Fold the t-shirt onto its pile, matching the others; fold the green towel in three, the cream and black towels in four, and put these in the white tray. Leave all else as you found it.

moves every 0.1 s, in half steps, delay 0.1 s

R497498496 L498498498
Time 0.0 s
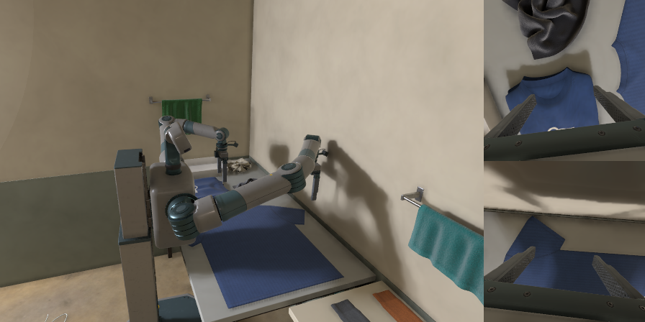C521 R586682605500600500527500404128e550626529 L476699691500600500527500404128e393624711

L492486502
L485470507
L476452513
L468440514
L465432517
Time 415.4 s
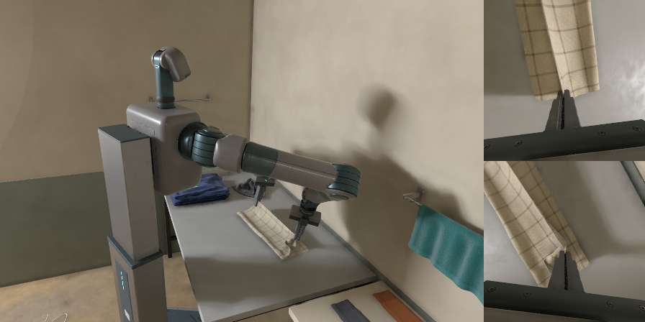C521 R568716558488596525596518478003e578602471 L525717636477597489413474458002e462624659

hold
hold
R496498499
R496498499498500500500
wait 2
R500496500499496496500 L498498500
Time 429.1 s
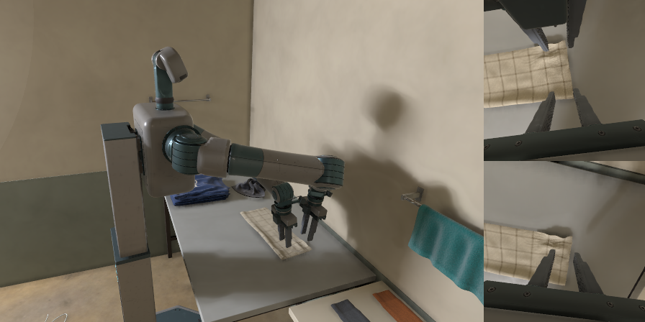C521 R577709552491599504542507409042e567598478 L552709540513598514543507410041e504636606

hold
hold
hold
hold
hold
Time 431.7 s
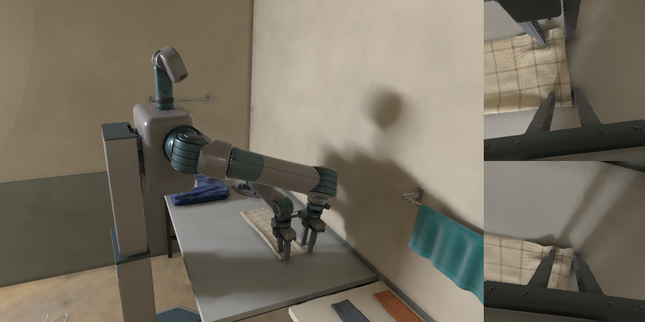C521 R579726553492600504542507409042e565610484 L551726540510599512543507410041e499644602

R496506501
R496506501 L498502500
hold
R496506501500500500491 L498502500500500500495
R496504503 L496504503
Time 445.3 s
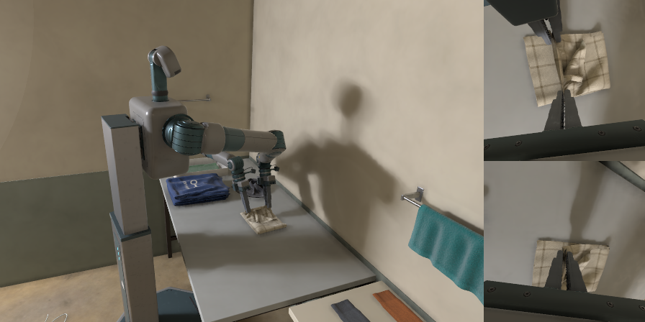C521 R542718634511593464541463417009e534610587 L514718620527592472534464413004e435647700

R485524527495500497500 L483524528493500497500
R487522527 L484522525
R488520523 L486520521
R491516518500500498500e465538521 L489518516498500498500
R494510509
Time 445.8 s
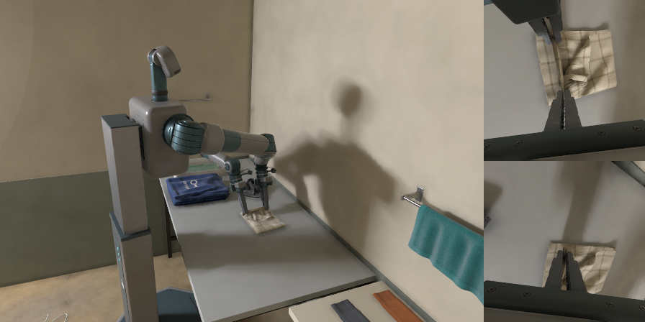C521 R539723639512591462541460418009e526616593 L511723626529591469534460415004e429647703

R496504503
hold
hold
hold
R500498500504500501507 L498500500505500503512
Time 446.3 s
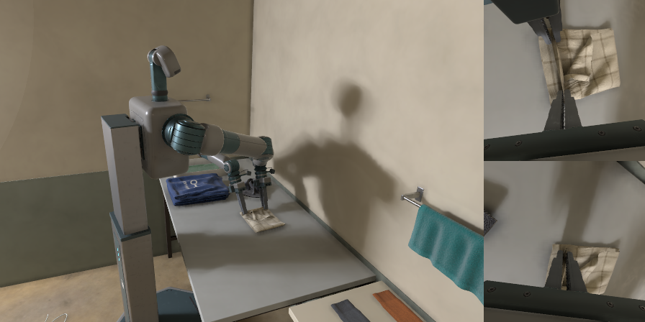C521 R539724640513591461541460418009e525618593 L510724627529590468534459415004e428647703

R498496502509500504511 L496500503511500506516
R498492509516500507500 L496496509518498509500
R492490514520500510504 L493494516522498510504
R488486521525500512500 L490486522527496511500
R484482525527502513503 L487480527529496513503
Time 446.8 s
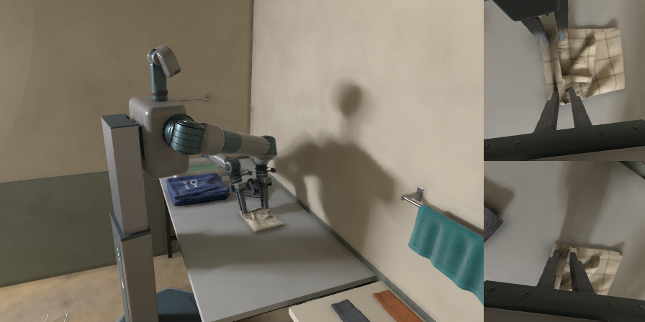C521 R538724642509595469542468415024e529616590 L509724629525594477536469412024e431647702

R486474523529502513500 L486472525529496513500
R489468518527502513500 L489470518527496511500
R492464512522502510500 L494466511522498510500
R495464507516500509504 L495464505518498509503
R494466503513500506500 L496466503513498506500e536476495
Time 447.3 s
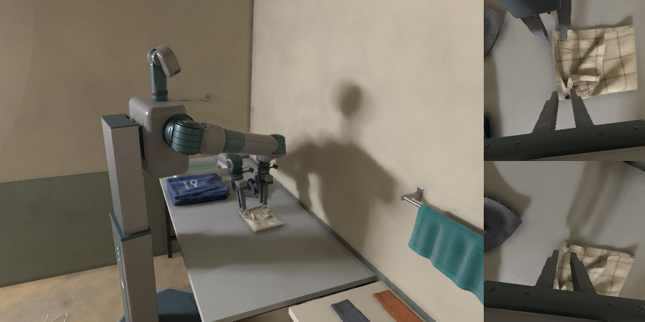C521 R536718647501599486543487411031e538611582 L507719633518598494540488409030e439643701

R496470501509500504500 L498470500509498504500e530480496
R498478500507500503500 L498478500
hold
R498494498
hold
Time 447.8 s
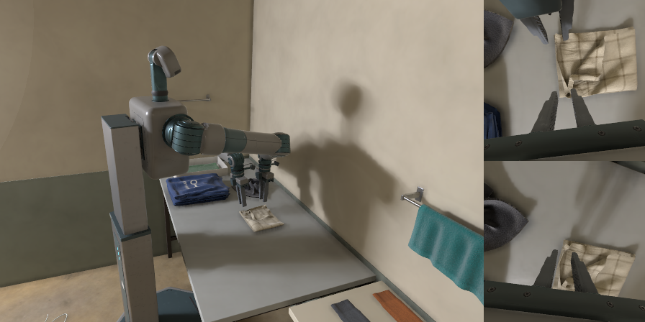C521 R536714647499600491543493410031e542608577 L507714634515599499541493409030e444640700

hold
R509490482502502500500 L497496496502502502500
R520480468502504500500 L495492495504504501500
R532472453504506499500 L495488493505506503500
R535468449504506499503 L494486491505506503500
R534466445506506499500 L494486491505506503500
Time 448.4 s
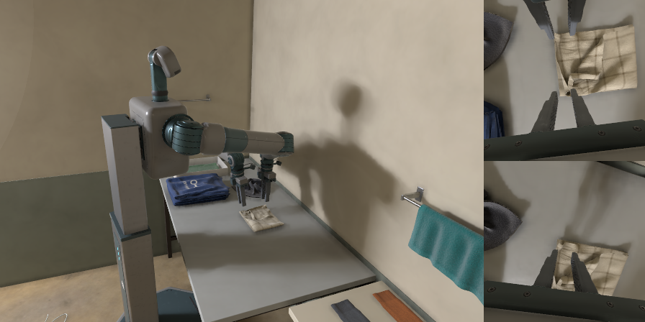C521 R539711643499600493541494409031e545606573 L507713633514599501539495408030e445639700

R534466445506508499500 L494486491504508501500
R533468441506508499500 L494486491505508503500
R535466438504508499500 L496486489505508503503
R536468432504508499500 L496486489505508503500
R533468428506510499503 L498488488505510503500
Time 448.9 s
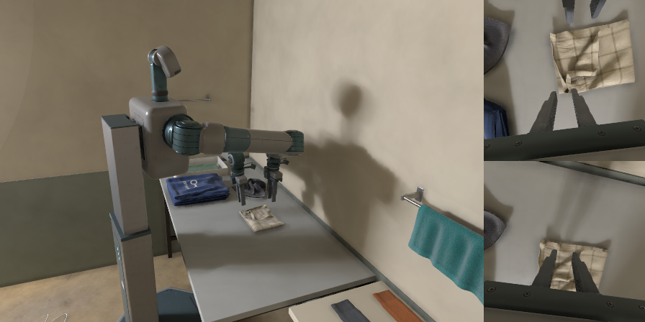C521 R546705631499600497537497407034e552600559 L506711632512599503534499406033e448638698

R530472425506514499500 L498488488505514503500
R528476421506520499500 L502488487507520503500
R525478416506528499500 L503490485505530503500
R522480410504536497500e518478411 L505492485505538505500
R518480405504544497500 L507492482505544505500
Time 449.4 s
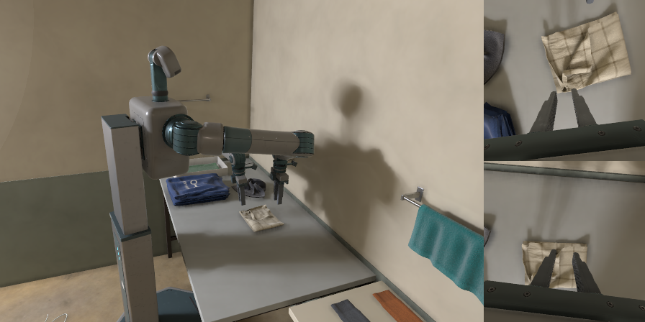C521 R553700614501600501521501402037e559594537 L506709629511599505518503402033e453635696

R514482402503548495503 L509492482505546505500
R511484400503550495500 L511492484503548504500
R507486399503550495504 L513494481503550504500
R506486401504552497500 L517492482503550504500
R500488404504552497500 L517494481503552506500e536470485
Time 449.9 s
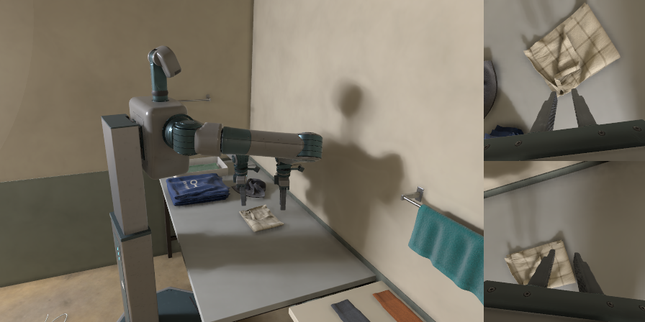C521 R556697594504600503487504401042e560591516 L509707625509599504485506401033e459631694

R497492411506552497500 L517496482503552506500
R494494418503550495500 L517496482503552506500
R490496425504548497500e488500429 L515498483503550504500
R487496431504546497503 L515498485503550504500
R484498436506544499500 L513500485503548504500
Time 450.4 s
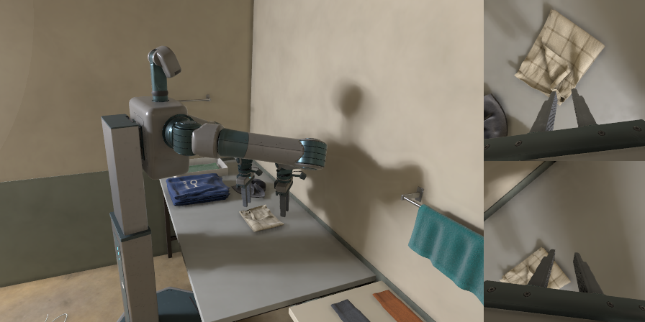C521 R556696579508600504457507410042e559591502 L513707622507600504454507411033e464626692

R479498441506544499500 L514500487503546504500
R475498444506542499500 L516502487502544502500
R474498448504540499500 L513502485502544502500
R470500451504536501500 L514502489502540502500
R471500455504534501500 L512502490500538502500
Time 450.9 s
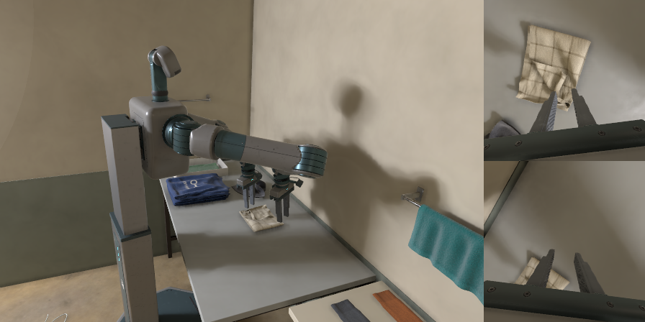C521 R551696566510599505431511428045e555593486 L516708619506600504426507433033e469623688

R470500459504532499500 L512502490500536502500
R471500465504530499500 L512502490500534502500
R469502467502528500500e489506474 L511502492500532502500
R470500471502526500500 L511504492500528502500
R471500475502524500500 L509504494502526502500
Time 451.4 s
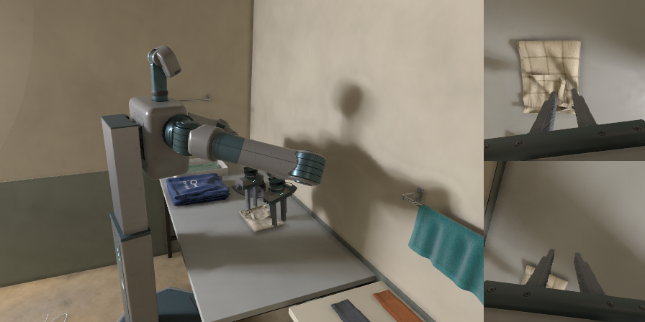C521 R546696560511599506419512443045e552595480 L519708617505600503414506450033e472621686

R471500477504522499500 L509504494502526502500
R472502479504522499500 L509502494502524502500
R474502481502520500500 L509502494500522502500
R481500487502514500500 L505500495500516500500
R489498494500508500500
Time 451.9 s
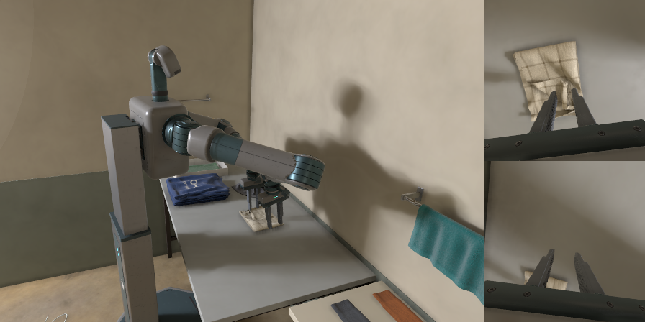C521 R541697555512599506411514456045e550597475 L521710616504600503406505465033e474620683

hold
hold
hold
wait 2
R496498501 L496498503e504494499
R496500503
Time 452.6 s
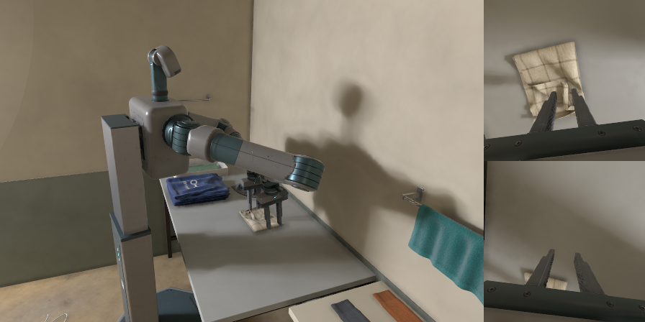C521 R541697554512599506410514458045e549597474 L521710616505600503405505468033e474620683

hold
R496498503
hold
hold
L494510503498502502500
L493522505499506504500
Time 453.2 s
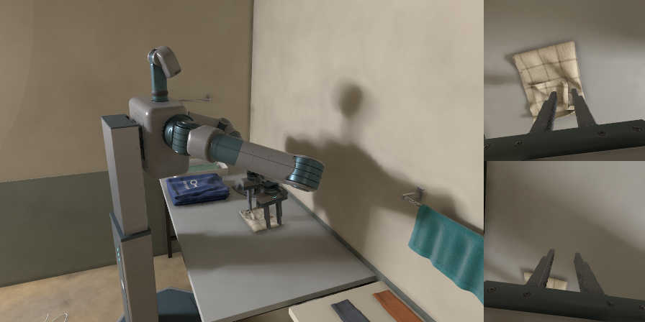C521 R540697555512599506410514458045e549597475 L521710616505600503405505468033e475619683

L492538510497510505500
L492546510497512505500
L492546510497510505500
L492540510497510505500
L493526507
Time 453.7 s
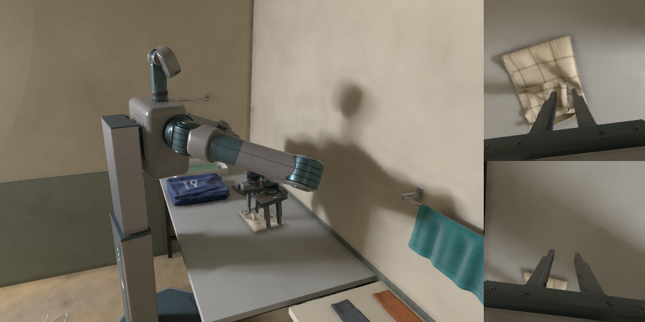C521 R540697555512599506410514458045e549597475 L520718618501600500403501475033e473623683

hold
hold
hold
hold
L496508501
L496516501
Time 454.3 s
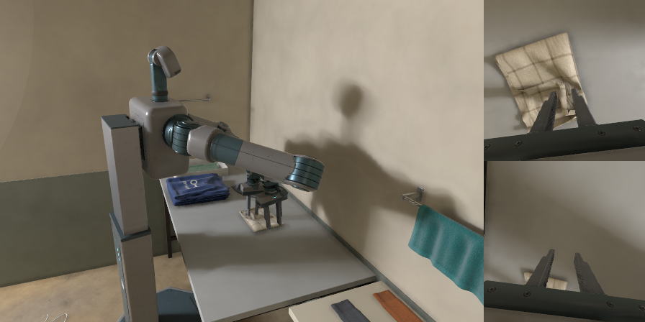C521 R540697555512599506410514458045e549597475 L520720618500600500403500476033e472624683

L496524501
L496524501
L496518499
hold
L498502500502500500500
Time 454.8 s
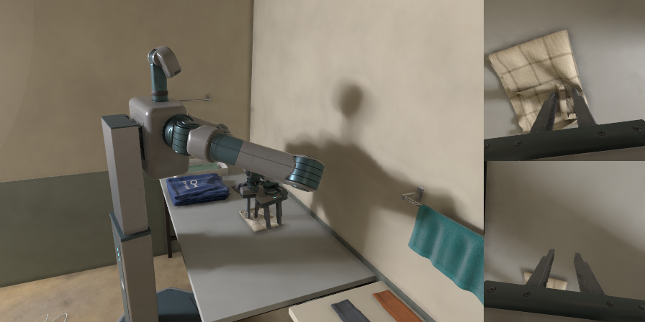C521 R540697555512599506410514458045e549597475 L519725618500600500403500476033e472627682

L498498500502500500490
L498498500500500500490
L498498500500500500500
L498498500500500500503
hold
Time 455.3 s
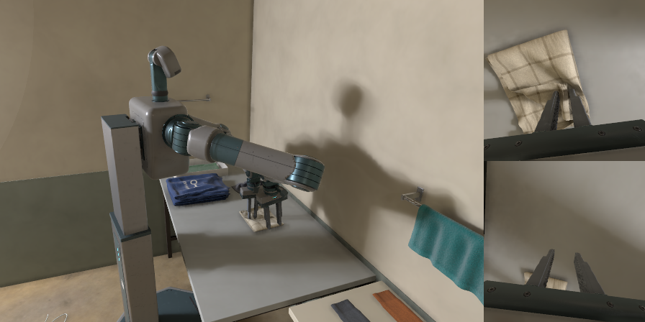C521 R540697555512599506410514458045e549597475 L519725618500600500403500476023e472627682

L498498500500500500490
L498498500500500500490
hold
L498498500500500500503
L498498500500500500492
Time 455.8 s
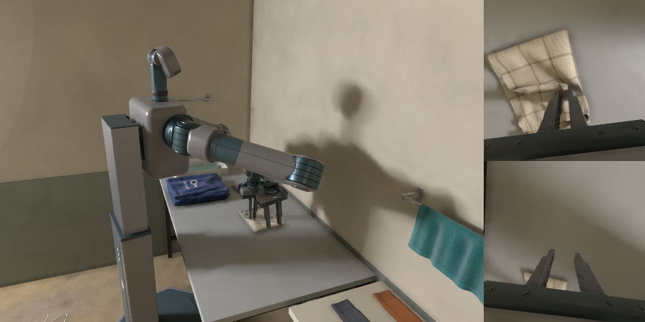C521 R540697555512599506410514458045e549597475 L519725618500600501403500476018e472627682

L498498500500500500491
hold
hold
L496498501500500498495
hold
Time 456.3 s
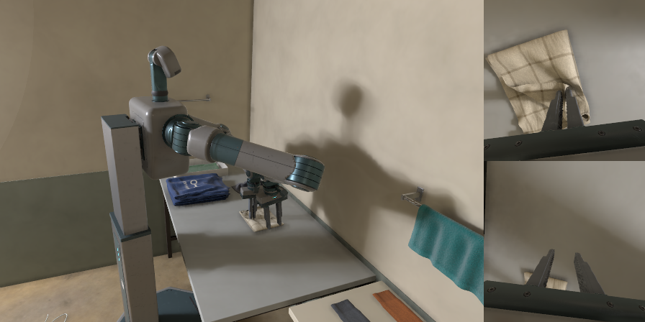C521 R540697555512599506410514458045e549597475 L520725618499600501403500476009e472627682

hold
L498498500500500500500
hold
L498498500500500500490
hold
hold
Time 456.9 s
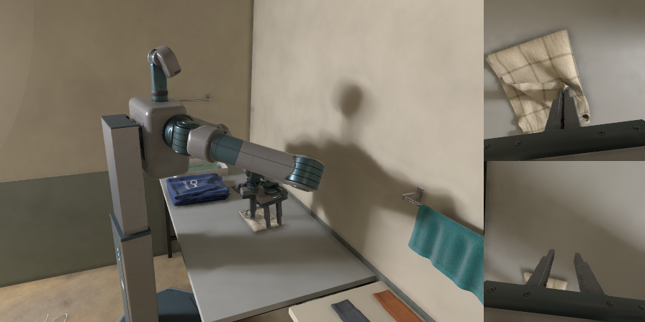C521 R540697555512599506410514458045e549597475 L519725618500600501403500476003e472627682

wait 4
L500490502500496500500
L503480506500492500500
L506468509500488500500
L509460513498484500500
L507460513498484500500
L506466511500486500500
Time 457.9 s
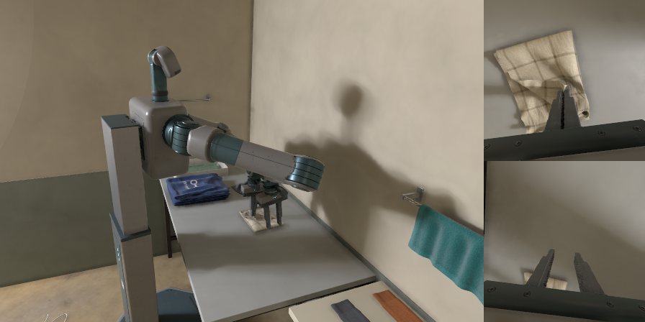C521 R540697555512599506410514458045e549597475 L521720619500600500405500470003e472624684

L503476507500490500500
hold
hold
hold
hold
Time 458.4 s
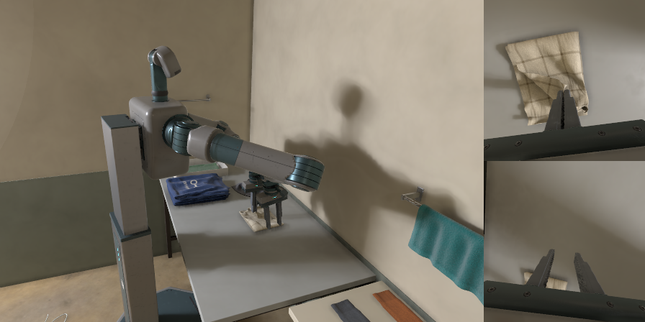C521 R540697555512599506410514458045e549597475 L522716621500600500407500465003e472623685

L501494504500492498500e500494502
L502490508497486496500
L504488509495480497500
L504488511495476497500
L506486511495474497500
L507486513495472497500
